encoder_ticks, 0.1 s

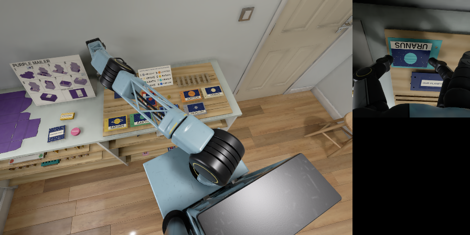R joints -25 84 -38 33 41 70 108, 966 252 57, 0 1 -100, -24 -97 -1, 92, tips 0 -59 176, 30 124 158, 0 56 178, -30 124 158. Torso joints 646. Camera -1 175 940, 44 -21 -87, -44 -90 0
1761,3006,1615,2427,2518,2840,3275,92,0,-59,176,30,124,158,0,56,178,-30,124,158,646

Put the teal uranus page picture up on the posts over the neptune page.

1761,3007,1616,2431,2518,2834,3272,93,0,-59,176,30,126,157,0,57,178,-30,126,157,646
